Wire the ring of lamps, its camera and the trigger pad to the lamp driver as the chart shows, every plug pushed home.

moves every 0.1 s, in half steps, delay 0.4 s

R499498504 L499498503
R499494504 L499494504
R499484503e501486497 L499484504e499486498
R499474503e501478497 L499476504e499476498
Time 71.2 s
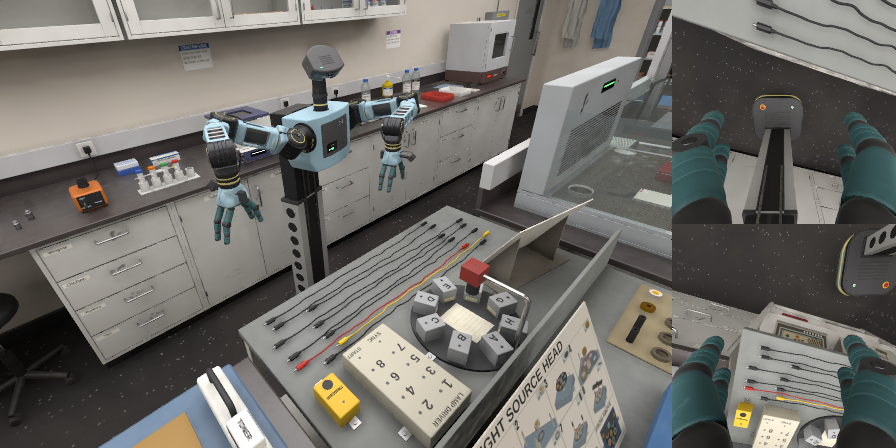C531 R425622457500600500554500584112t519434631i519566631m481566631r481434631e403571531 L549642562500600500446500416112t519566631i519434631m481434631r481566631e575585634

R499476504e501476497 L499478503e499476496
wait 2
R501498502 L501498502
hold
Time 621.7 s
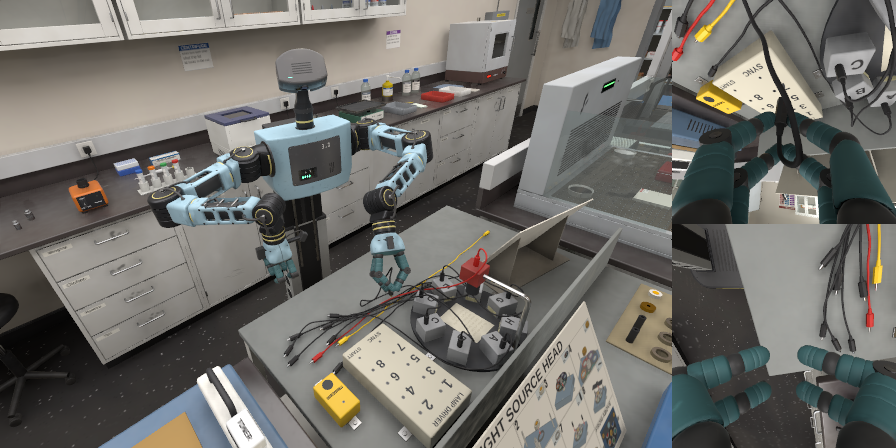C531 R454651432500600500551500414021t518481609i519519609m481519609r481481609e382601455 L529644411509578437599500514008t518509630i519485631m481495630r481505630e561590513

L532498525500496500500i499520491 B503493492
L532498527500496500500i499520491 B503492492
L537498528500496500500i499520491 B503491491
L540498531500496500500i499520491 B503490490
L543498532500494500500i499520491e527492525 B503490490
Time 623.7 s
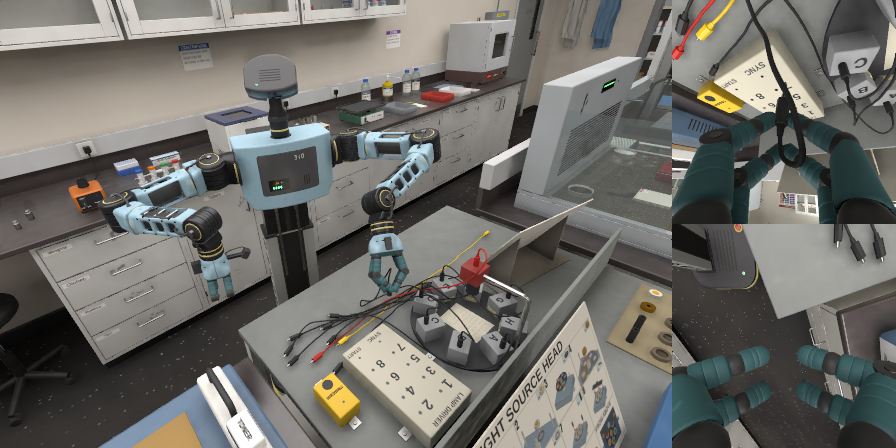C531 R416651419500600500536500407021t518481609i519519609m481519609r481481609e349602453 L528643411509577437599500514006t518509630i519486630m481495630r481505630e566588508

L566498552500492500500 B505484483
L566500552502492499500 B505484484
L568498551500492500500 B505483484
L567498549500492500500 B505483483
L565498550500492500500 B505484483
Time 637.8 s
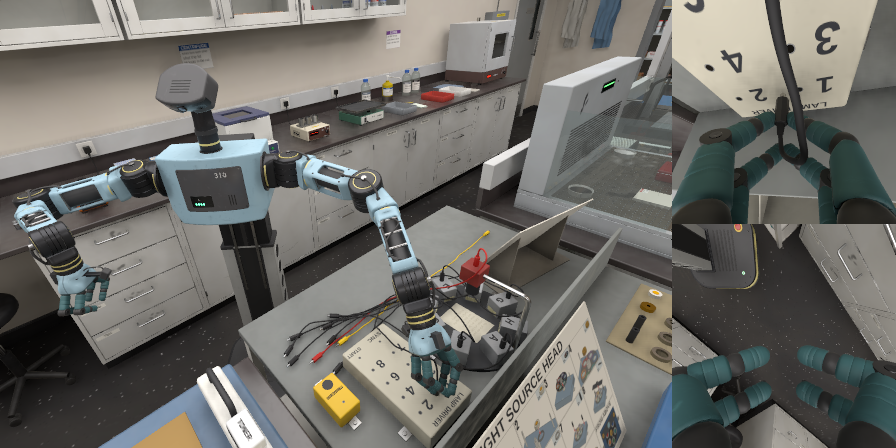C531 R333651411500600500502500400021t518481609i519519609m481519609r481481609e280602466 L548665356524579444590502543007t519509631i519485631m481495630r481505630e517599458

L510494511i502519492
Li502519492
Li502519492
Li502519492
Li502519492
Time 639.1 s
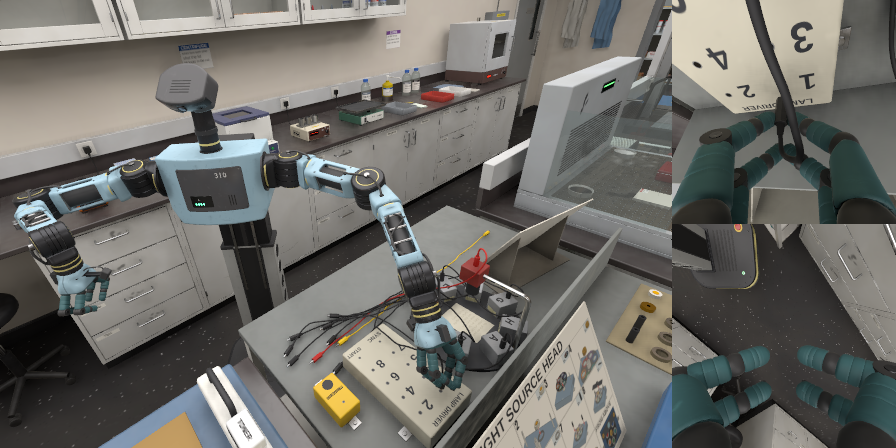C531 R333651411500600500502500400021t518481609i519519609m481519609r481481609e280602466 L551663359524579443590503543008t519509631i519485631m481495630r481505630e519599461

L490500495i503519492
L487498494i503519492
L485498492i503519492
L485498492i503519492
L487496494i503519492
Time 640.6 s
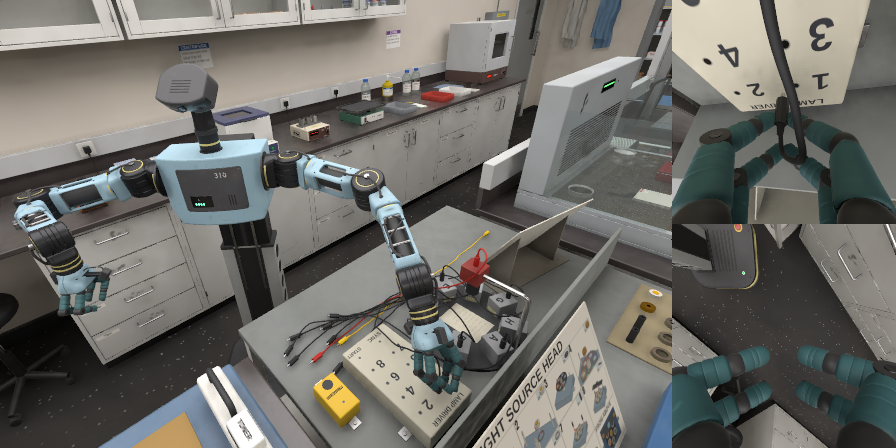C531 R333651411500600500502500400021t518481609i519519609m481519609r481481609e280602466 L550663357523577441590506543007t519509631i519485631m481495630r481505630e519599462

Li503519491
Li503519492
Li503519492
Li503519492
L499498503500498500500i503519492
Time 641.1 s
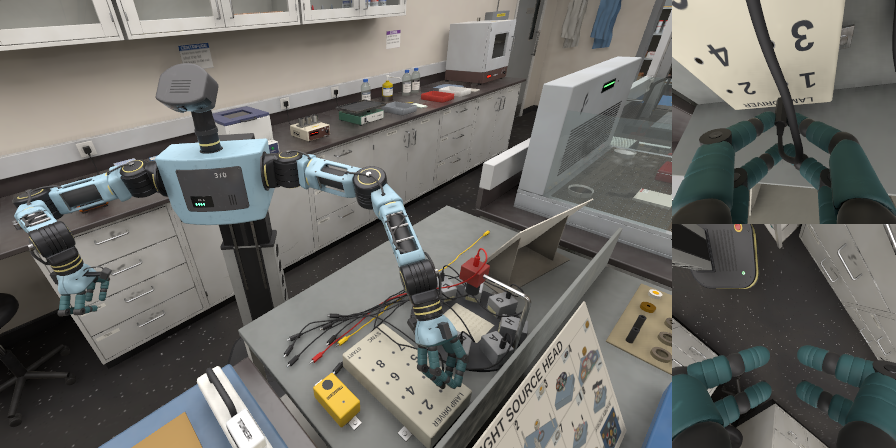C531 R333651411500600500502500400021t518481609i519519609m481519609r481481609e280602466 L551662359522577441590506542007t518509631i519485631m481495630r481505630e520599463

L496496506501488497500i503519492
L492492507503476497500i503519492e495484491
L491488510503468495500t500488495i503519491e494480487
L489488510504464494500t500487494i503521490m500518490r500481489
L489488510504462494500t500484492i502525487m500522487r500477486
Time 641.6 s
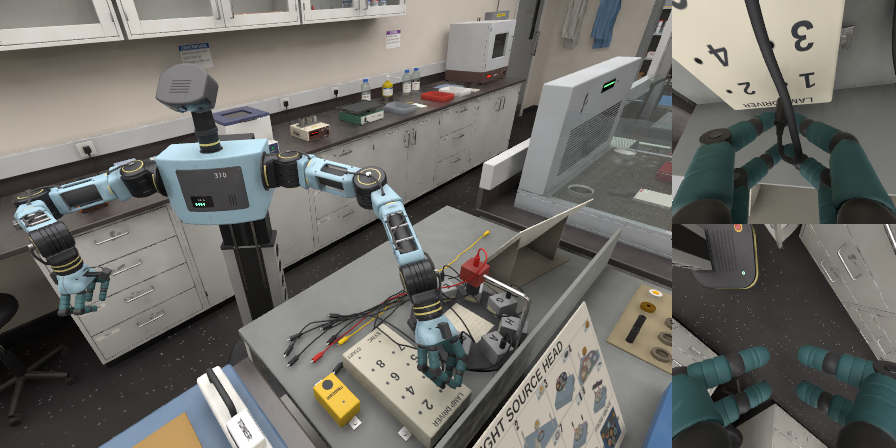C531 R333651411500600500502500400021t518481609i519519609m481519609r481481609e280602466 L552662359524578442589506545007t518509630i519485631m481495630r481505630e520599463

L488488508503464495500t500482490i502529484m500525484r500474483
L494490506503474495500i502528485r500475484
Lt500487494i502521490m500518490r500482489
Lt500489495i502519491m500516491r500483491
L499498504i502519491
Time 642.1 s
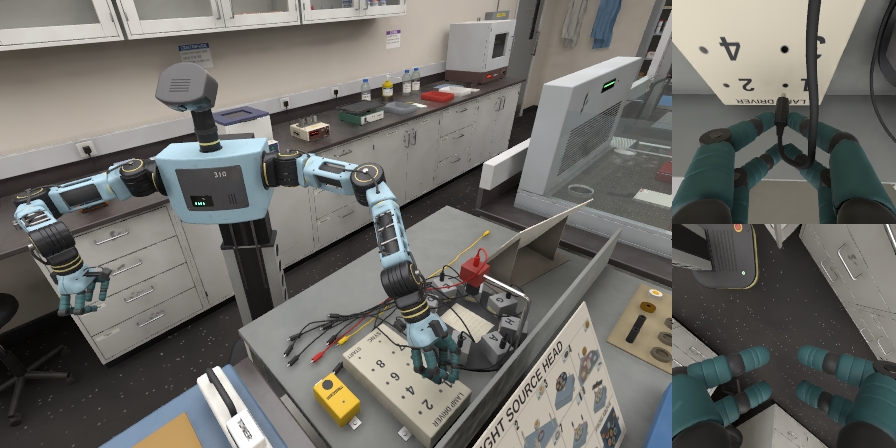C531 R333651411500600500502500400021t518481609i519519609m481519609r481481609e280602466 L550660361541578453574501567007t518509630i519486631m481495630r481505630e518595460

Li502519491
L499500504498500501500i502519492
L504506505497500510500i502519492
L508516506496500518500i502519492
L510520505498500518500i502519491
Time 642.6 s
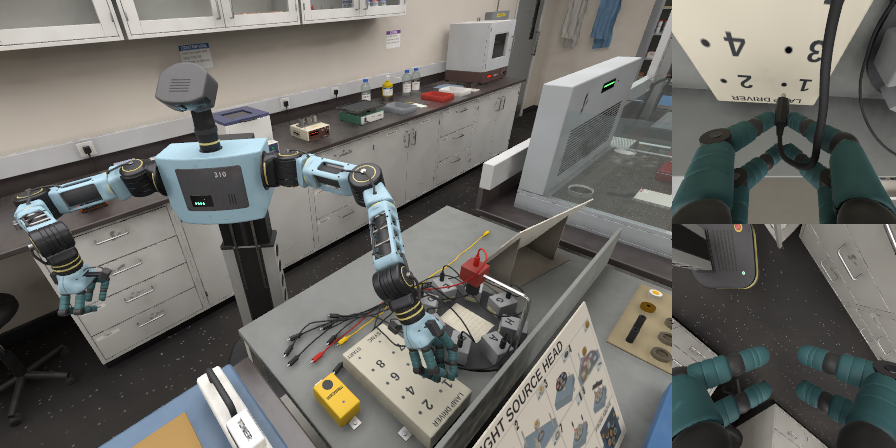C531 R333651411500600500502500400021t518481609i519519609m481519609r481481609e280602466 L550660361545578456570499571007t518509630i519485631m481495630r481505630e517595459

L508518499498500511500i502519491
L505514496i502519491
L504508494i502519491
L505506496i502519491
L503504497i502519491
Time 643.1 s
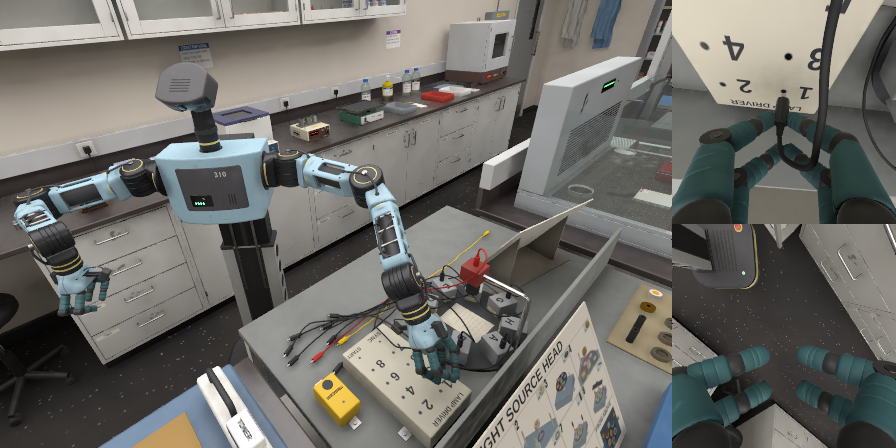C531 R333651411500600500502500400021t518481609i519519609m481519609r481481609e280602466 L551663362538581455570507571007t518509630i519485631m481495630r481505630e518596460

L503504497i502519491
L505504496i502519491
L502506499i502519491
L500506500i502519491
L499508503t500487494i502521490m500518490r500481489
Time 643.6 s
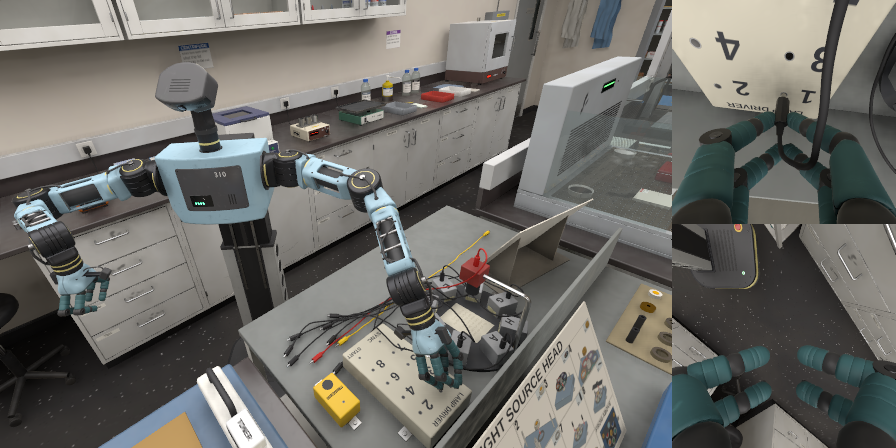C531 R333651411500600500502500400021t518481609i519519609m481519609r481481609e280602466 L552665360537581454570508571007t518509630i519485631m481495630r481505630e516598457

L499508503t500484492i502525487m500522487r500477486
L499510504t500482491i502529484m500525484r500474483
L499510504t500480489i502532481m500528481r500471480
Lt501478487i501535478m500531477r500468476
Lt501475485i501538474m500534473r500465472
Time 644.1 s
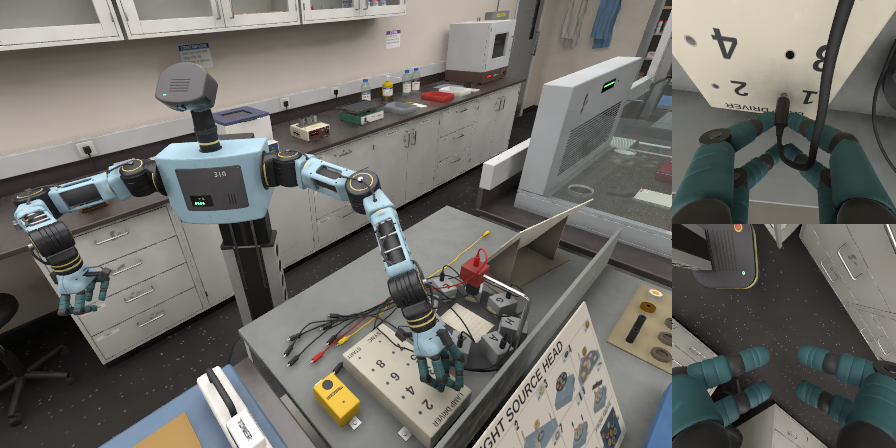C531 R333651411500600500502500400021t518481609i519519609m481519609r481481609e280602466 L553666360537581454570508571007t518509630i519485630m481495630r481505630e515599456

Li501538474
Lt500476486i501538474
L499506503i501538474
hold
hold
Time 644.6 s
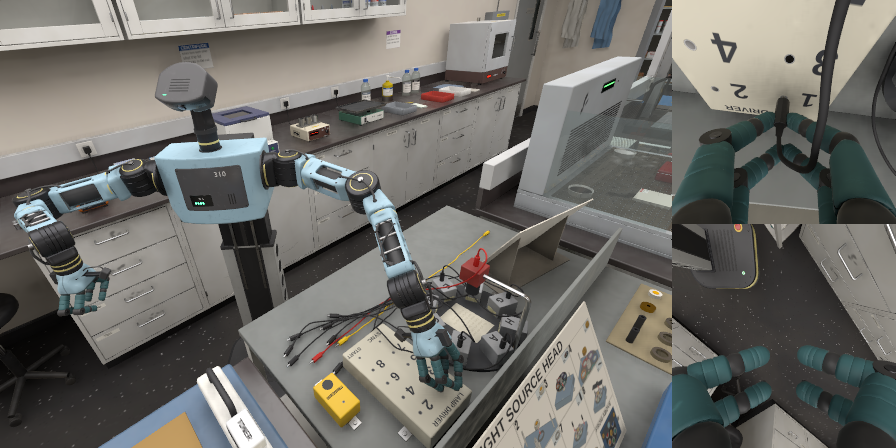C531 R333651411500600500502500400021t518481609i519519609m481519609r481481609e280602466 L552667360537581454570509571006t518508630i519486630m481495629r481505630e515599456

L503510501
L503516501
L502520499
L504522499
L504522501
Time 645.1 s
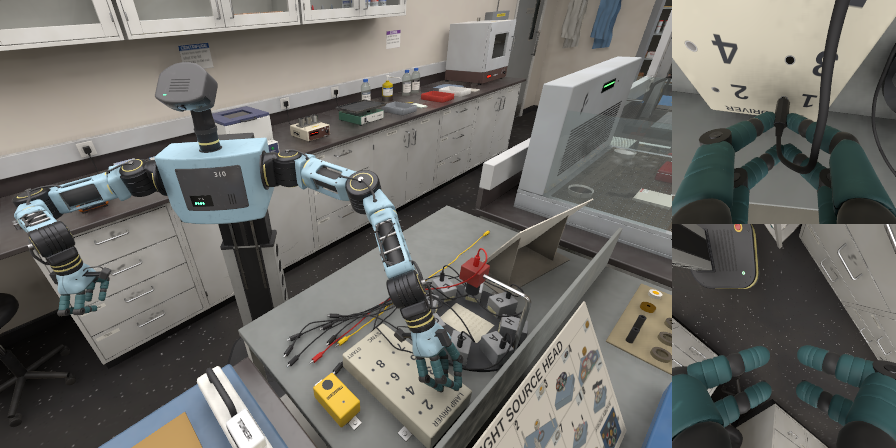C531 R333651411500600500502500400021t518481609i519519609m481519609r481481609e280602466 L552667360537581454570509571006t517508630i519486630m481495629r481505630e515599456

hold
L501508502
L501504502
L501500502
L501494504
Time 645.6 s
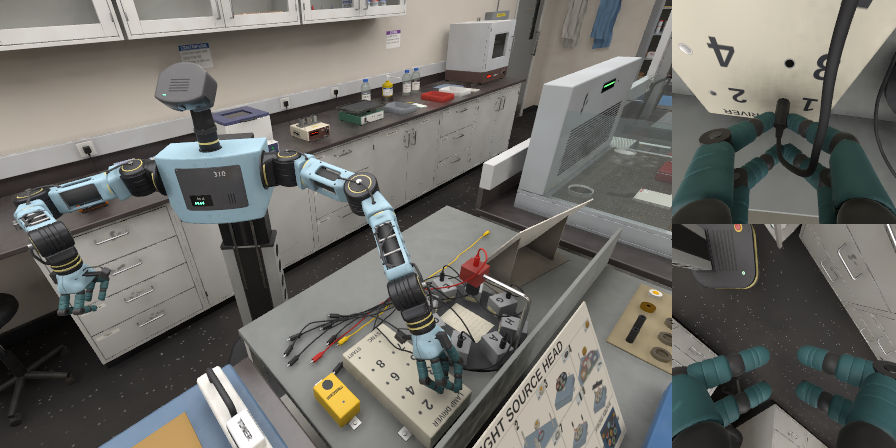C531 R333651411500600500502500400021t518481609i519519609m481519609r481481609e280602466 L552668360537581454570509571006t517508630i519486630m481495629r481505630e514600455

L499494504
L499494504
Lt501481490i500532481m500528481r500472480
L499494503t501486493i500525487m500521487r500478486
Lt501483492i500528484m500525484r500475483
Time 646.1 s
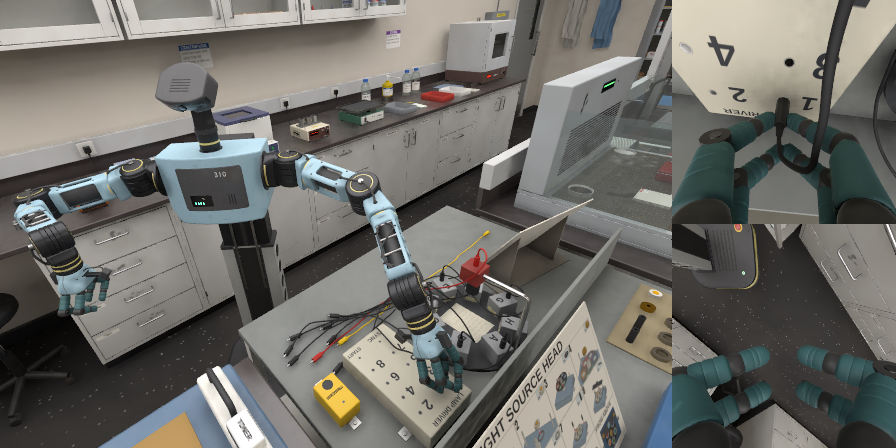C531 R333651411500600500502500400021t518481609i519519609m481519609r481481609e280602466 L553668360537581454570508571006t518508630i519486630m481495629r481505630e515600456

Lt500480490i500532481m500528481r500471480
Lt500478487i500535477m500531477r500468476
Lt500482490i500529483m500526482r500474482
Lt500494497i500511496m500509495r500490495
L497498503t500501500i500499500m500499500r500501500
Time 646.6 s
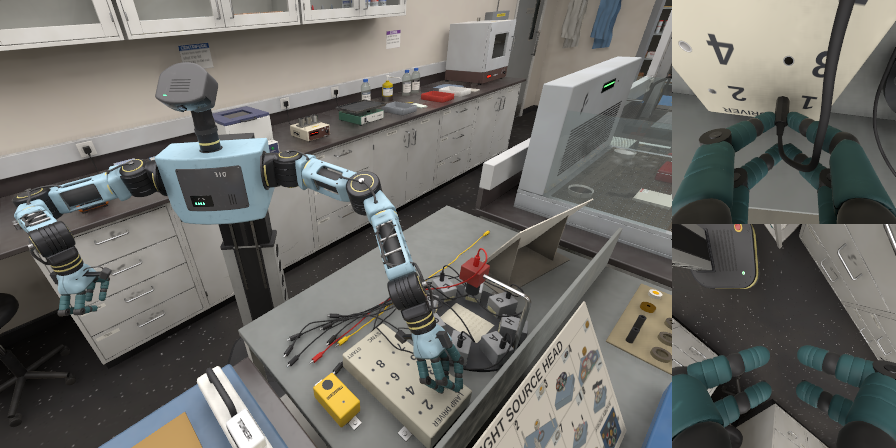C531 R333651411500600500502500400021t518481609i519519609m481519609r481481609e280602466 L553668360537581454570508571007t519509630i519486630m481495630r481505630e515600456

Lt500503500i500497500m500497500r500503500
Lt500505500i500495500m500495500r500505500
Lt500518500i500482500m500482501r500519500
Lt500519500m500479501r500521500
L496498508t500513500i500490500r500517500
L493496511i500499500r500509500
L491492516m500496500
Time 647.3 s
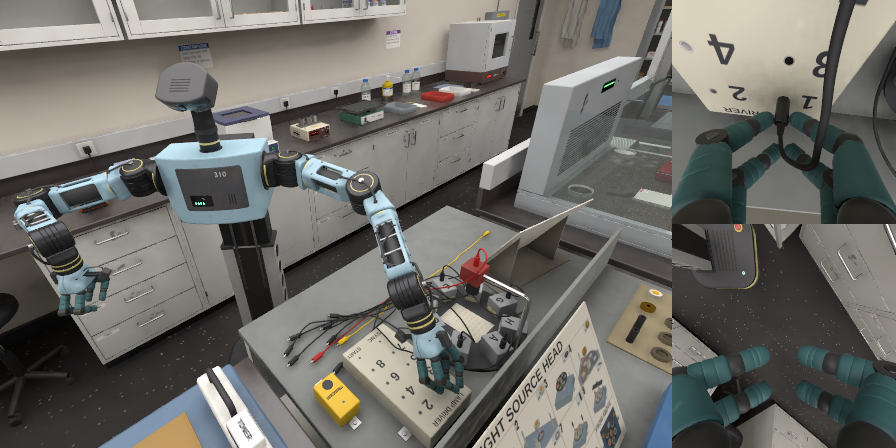C531 R333651411500600500502500400021t518481609i519519609m481519609r481481609e280602466 L553668360537581454570508571022t519517631i519479631m481488630r481512630e515600456

L487486519
Re499500498 L486474522r500501500e515480518
L482462523m500499500
L479448526
L476440529
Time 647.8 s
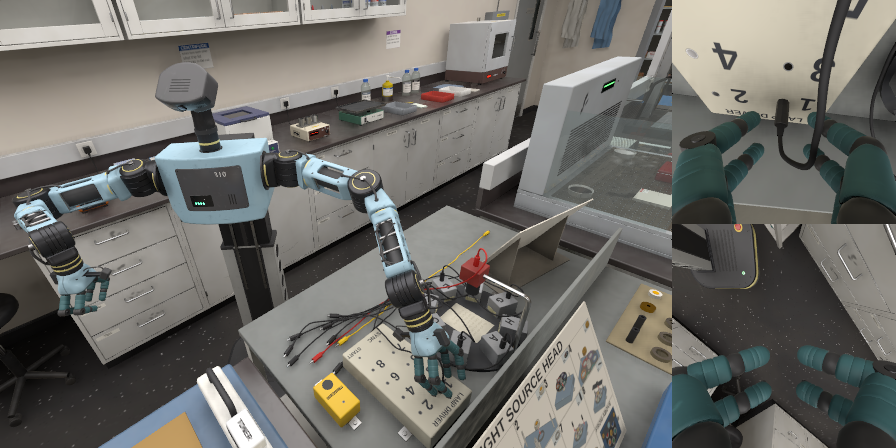C531 R333651411500600500502500400021t518481609i519519609m481519609r481481609e280602466 L551667361537581454570508571044t519530631i519470631m481471631r481529631e516599458

L475434534
L475434534
L482452523
L491476511
hold
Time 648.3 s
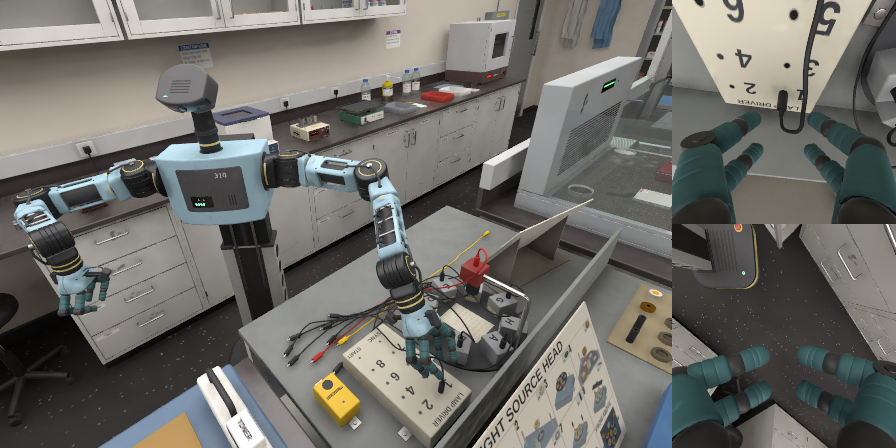C531 R333651411500600500502500400021t518481609i519519609m481519609r481481609e280602466 L547657366537581454570508571043t519530631i519470631m481470631r481529631e521594465

hold
hold
R510504499500486500500 L465470510500510500500
R521506493500472500500 L430444517499518498500
R528510488500462500500 L406426521499524498500
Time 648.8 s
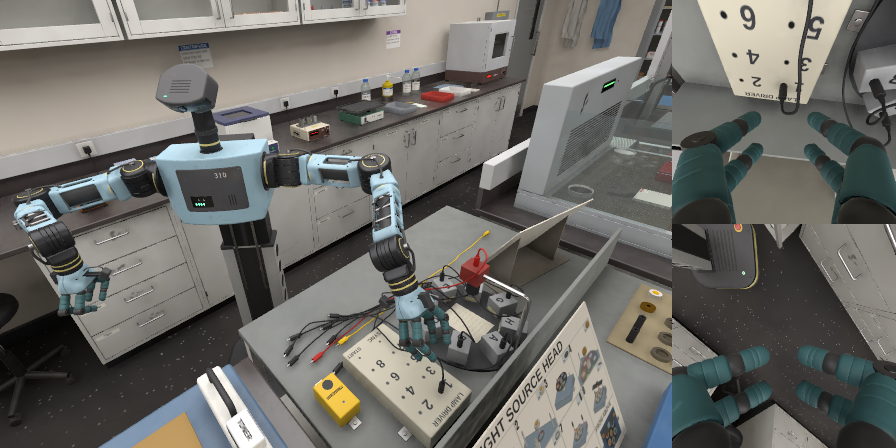C531 R333651411500600500502500400021t518481609i519519609m481519609r481481609e280602466 L544650370537581454570508571043t519530631i519470631m481470631r481529631e523592471

R530510488500460500500 L402424523499526498500
R530512488499460498500 L401424521499526498500
R530510488497460499500 L401426521500526500500e501482510
R532510487497460499500 L401426521500526500500
R532510489498460501500 L400424521500528500500
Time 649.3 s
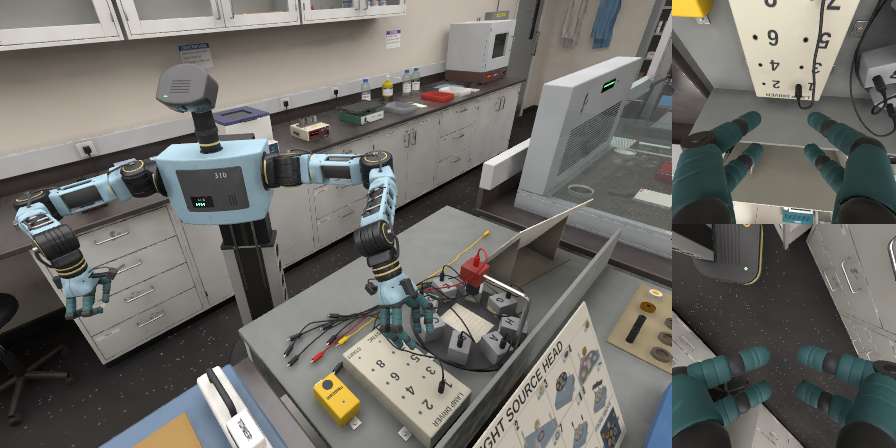C531 R337652409500600501519501402021t518481609i519519609m481519609r481481609e282603463 L532640372533580450577508563043t519530631i519470631m481470631r481529631e525592475

R532510489500460500500 L400426521499528498500
R530510490500462500500 L398432522499528498500
R521506493500474500500 L394442523499528498500
R510504499 L388454523500530500500
L384466525500530500500e489476479
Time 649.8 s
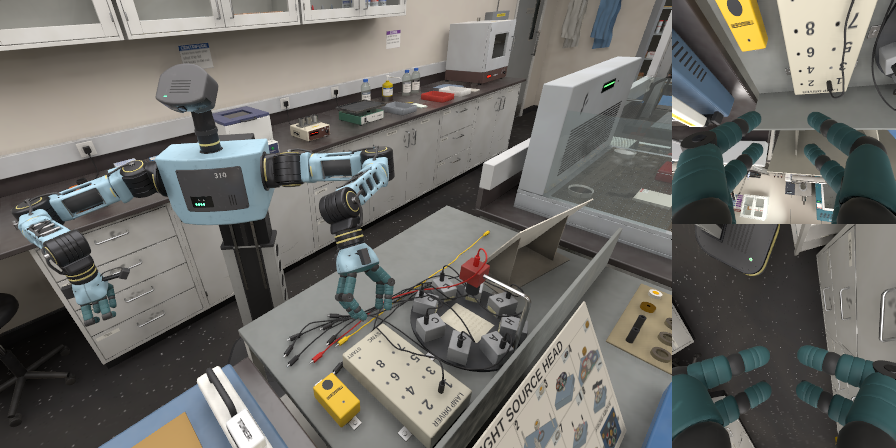C531 R344655406500600500549500413021t518481609i519519609m481519609r481481609e286605457 L510624376523579444589507546043t519530631i519470631m481470631r481529631e526589478

L380478526499532498500e485472475
R499498503 L376484527499532498500
L374488528499534498500
L374490528500534500500
L376492527498534501500
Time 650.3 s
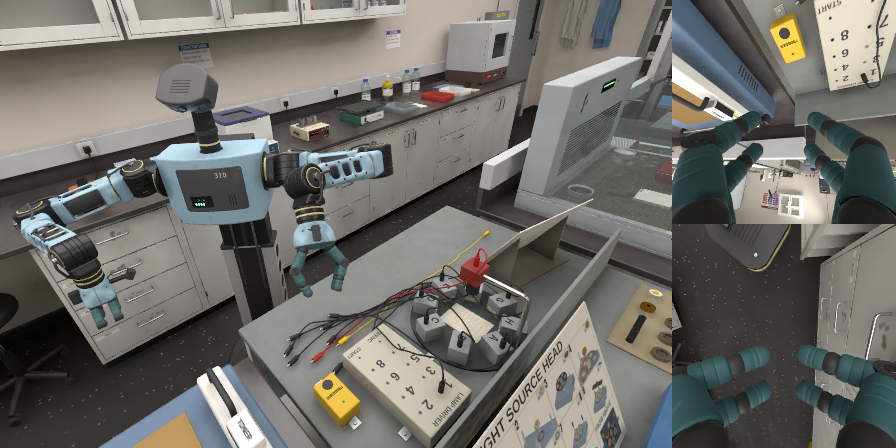C531 R348656405500600501561501421021t518481609i519519609m481519609r481481609e289606453 L485613380511579439597506525043t519530631i519470631m481470631r481529631e524584475

L376492527498534501500e467470458
L377492529499534498500e459466455
L375490530499534498500e455464454
L375492530500534500500e450470452
L375490530498534501500e446470453
